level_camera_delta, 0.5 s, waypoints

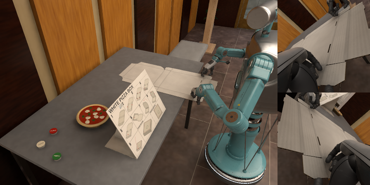R 519 884 1411, -11 99 -5, -90 -12 -41, 27, tips 18 18 106, 16 77 108, 6 43 74. L 367 884 1113, -3 99 12, 21 13 -97, 26, tips 19 -19 106, 16 -77 108, 6 -44 75. Base. Camera 885, -1 59 81, 100 2 0

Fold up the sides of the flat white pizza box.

R483505508488469514499t505498498i500500500m500500501 L485505508517531499500t505502498i500500500m500500500 B500500500
